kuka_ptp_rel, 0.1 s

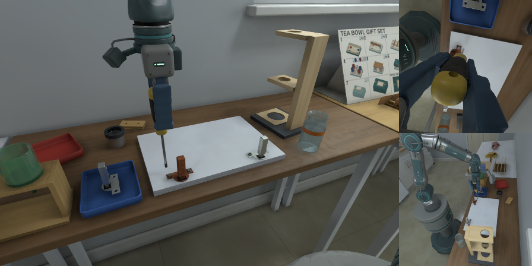R joints -10 11 114 0 55 115, 473 75 163, 0 -1 -100, 97 -25 0, 27. Torso joints 55. Base. Camera 88 210 378, 73 -43 -53, -50 -86 1

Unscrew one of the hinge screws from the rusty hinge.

PTP_REL {A1 -0.06, A2 -0.54, A3 0.79, A4 0.00, A5 -0.26, A6 0.07}
GRIP(18.5)
